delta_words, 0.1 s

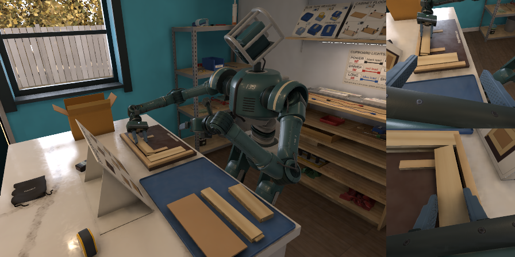R -298 578 1172, 31 56 -77, -82 -26 -52, 44. L -1 389 893, -40 43 81, 92 24 32, 110. Base. Camera 626, -1 40 92, 100 3 0

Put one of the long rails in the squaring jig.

R down 2 close 10 L right 0 B500500500
